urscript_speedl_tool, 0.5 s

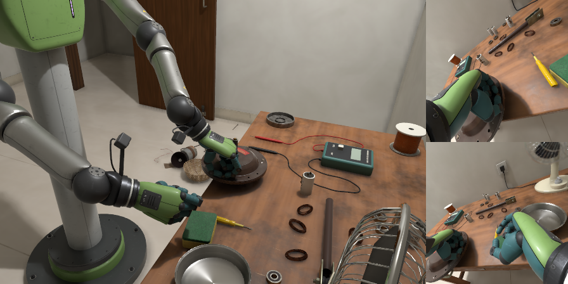R -42 497 618, 53 51 68, 80 -3 -60, 5, tips 18 33 107, 18 61 108, 6 44 74, -10 40 66, -22 39 59. L 39 555 768, 9 100 -2, -98 9 18, 0, tips 18 -35 107, 18 -57 108, 7 -43 74, -10 -40 66, -21 -39 59. Camera 1318, 1 50 87, 100 -1 0

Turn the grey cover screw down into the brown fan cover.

speedl(in_tool([0.000, 0.000, 0.000, 0.00, 0.00, 0.00]), a=5) # right
rq_move(242) # right
set_thumb([0.000, 0.000, 0.000]) # right
set_index([0.000, 0.000, 0.000]) # right
set_middle([0.000, 0.000, 0.000]) # right
set_ring([0.000, 0.000, 0.000]) # right
set_little([0.000, 0.000, 0.000]) # right
speedl(in_tool([0.000, 0.001, 0.000, -0.01, -0.01, -0.14]), a=5) # left
rq_move(255) # left
set_thumb([0.000, -0.004, -0.002]) # left
set_index([0.003, 0.007, -0.004]) # left
set_middle([0.000, 0.000, -0.006]) # left
set_ring([0.000, 0.000, -0.005]) # left
set_little([0.000, 0.000, -0.006]) # left
